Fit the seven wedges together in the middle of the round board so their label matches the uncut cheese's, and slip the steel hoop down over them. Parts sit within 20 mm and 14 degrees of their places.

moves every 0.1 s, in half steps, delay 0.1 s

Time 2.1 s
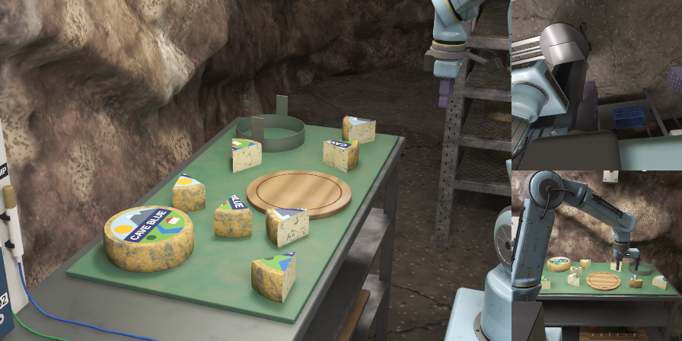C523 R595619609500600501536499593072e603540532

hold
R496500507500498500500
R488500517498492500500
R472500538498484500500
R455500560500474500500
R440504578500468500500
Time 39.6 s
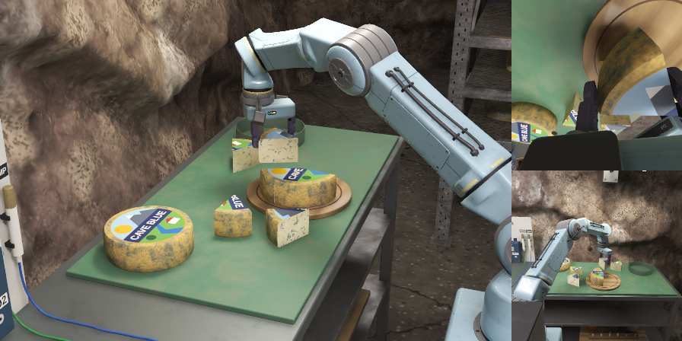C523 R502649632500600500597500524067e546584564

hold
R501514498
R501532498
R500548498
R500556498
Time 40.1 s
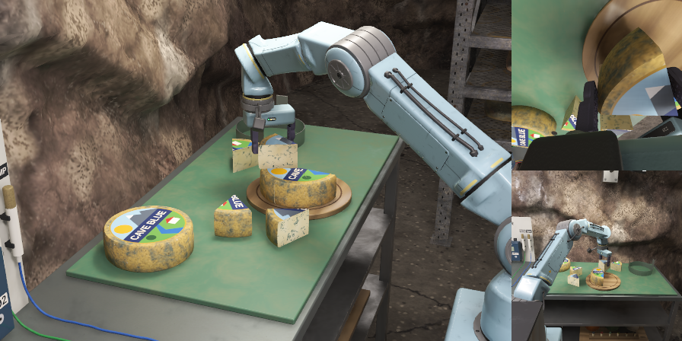C523 R502654632500600500597500525067e546584564

R501550498
R503538497
R505526497
R505516495
R503506497
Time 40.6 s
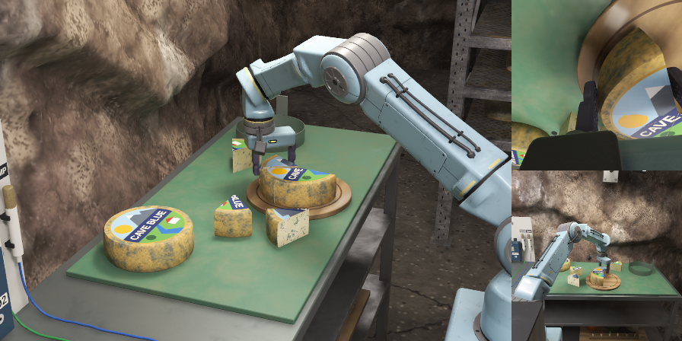C523 R503665631500600500597500525067e544587565

R502502500500500500510
R500502500
hold
hold
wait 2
R499482502
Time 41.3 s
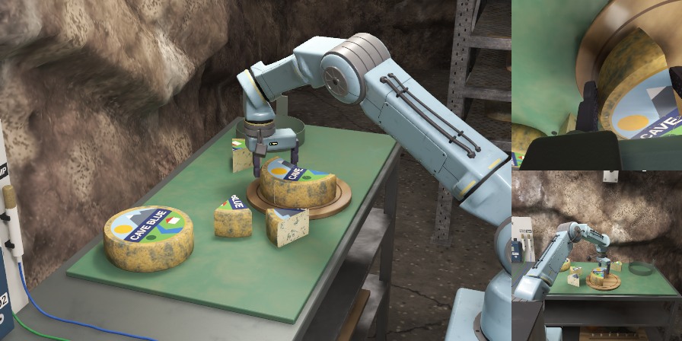C523 R503666631500600500597500525072e544587565

R497462503
R497454503
R498460499
R501476487500494500500
R503490470500486500500
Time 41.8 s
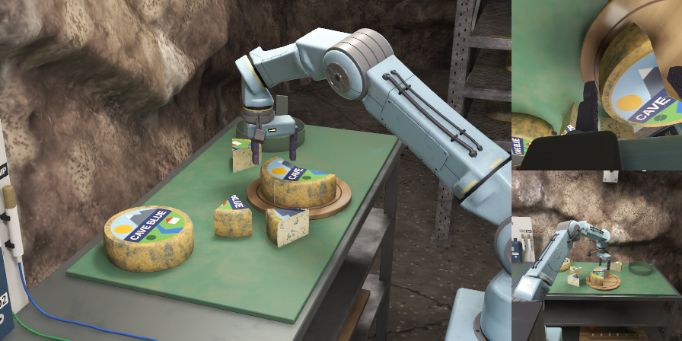C523 R503658631500600500597500525072e545585564

R505500443500476500500e500458459
R508500422500466500500
R510498405500458500500
R511498399500454500500
R509500393500452500500
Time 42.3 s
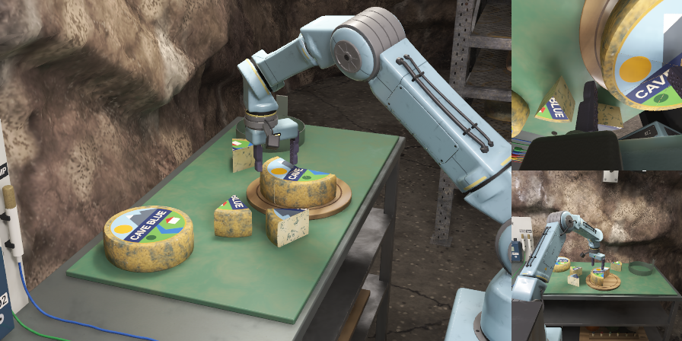C523 R504657615500600500587500549072e548572553

R509500393500454500500
R510500397500454498500
R512500396500454498500
R510500403500456500500
R508502414500460500500
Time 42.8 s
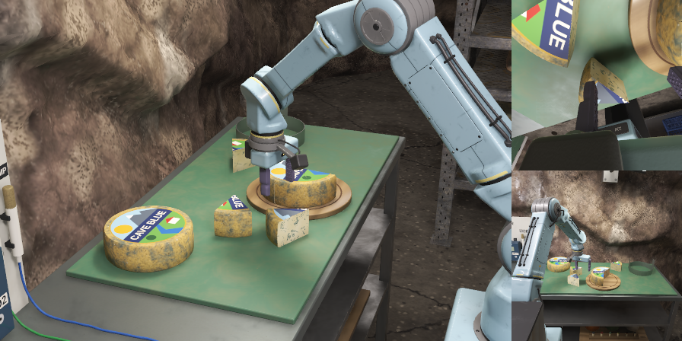C523 R507657586500600500558500582072e555559538

R506512439500472500500
R505520462498484500500
R502516483498492499500
R501506496
hold
